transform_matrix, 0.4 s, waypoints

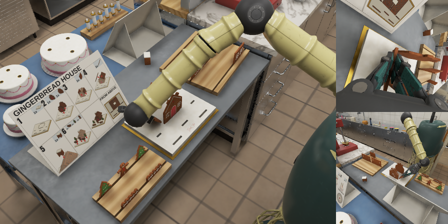R 763 189 87, 47 -48 -75, 11 -81 58, 7. Camera 65 692 1082, 48 -44 -76, -68 -73 -1
matrix: 0.878 0.111 0.465 0.763 0.353 -0.806 -0.475 0.189 0.322 0.582 -0.747 0.087; gripper: 0.007

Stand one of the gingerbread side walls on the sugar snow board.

matrix: 0.883 0.125 0.453 0.763 0.309 -0.881 -0.359 0.181 0.354 0.457 -0.816 0.092; gripper: 0.008
